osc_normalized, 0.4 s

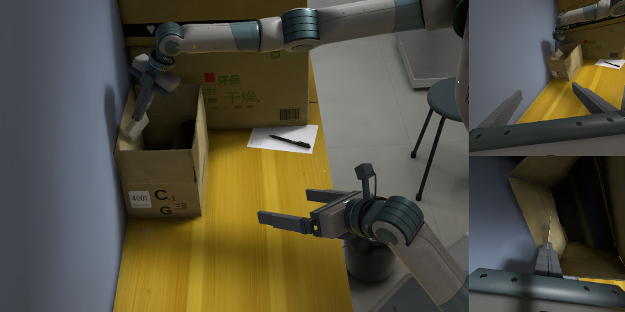R 945 -230 270, 45 3 -89, -78 50 -37, 0. L 562 319 434, 68 -61 -41, -73 -65 -23, 128. Camera 622 1292 1389, 3 -76 -64, -100 0 -5

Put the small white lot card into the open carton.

[-0.002, -0.002, -0.222, 0.000, 0.000, 0.000, 1.00, 0.002, -0.003, -0.216, 0.000, 0.000, 0.000, -1.00]
